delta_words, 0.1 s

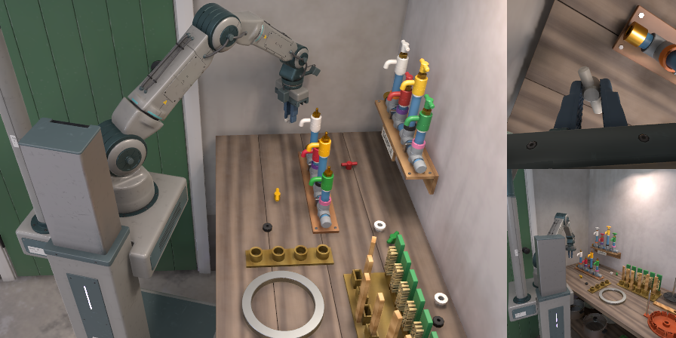R 128 1003 1456, 1 100 0, 60 0 -80, 17. Base. Camera 1898, 1 64 76, 100 -1 0

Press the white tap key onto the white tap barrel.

R right 9 up 48 near 9 ccw 14 close 17 B500500500
